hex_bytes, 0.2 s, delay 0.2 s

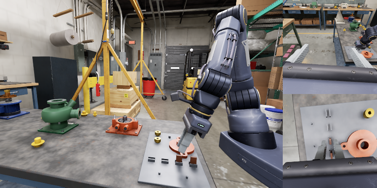R 138 241 401, -33 94 6, 17 -1 99, 19. L 410 -56 59, -95 24 21, 23 7 97, 110. Base. Camera 1145, 0 17 99, 100 -2 0

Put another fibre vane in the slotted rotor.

7FC808806800800800D3F8018047FE800800800000800800800
